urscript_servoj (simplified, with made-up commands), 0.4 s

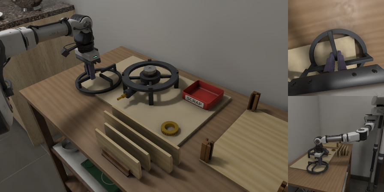R joints -79 81 93 69 -82 -84 10, 689 433 814, -1 0 -100, 1 100 0, 10. Torso joints 664. Base. Camera 242 -353 1329, 56 59 -59, 70 -71 -5
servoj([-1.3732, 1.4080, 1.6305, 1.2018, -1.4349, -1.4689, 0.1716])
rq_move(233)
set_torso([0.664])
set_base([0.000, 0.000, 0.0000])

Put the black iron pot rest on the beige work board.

servoj([-1.3760, 1.3985, 1.6309, 1.2026, -1.4282, -1.4590, 0.1740])
rq_move(186)
set_base([0.000, 0.000, -0.0001])
